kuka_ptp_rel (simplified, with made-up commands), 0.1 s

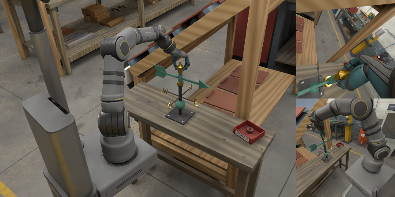R joints -47 27 -30 84 -23 58 76, 547 126 1039, 0 2 -100, 71 -70 -1, 22, tips 12 20 104, 17 56 105, 3 53 104. Torso joints 550. Base. Camera -363 -721 1758, 51 63 -58, 74 -67 -6

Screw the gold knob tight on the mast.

PTP_REL {A1 2.38, A2 5.82, A3 -0.51, A4 -9.23, A5 3.60, A6 9.60, A7 6.52}
GRIP(7.3)
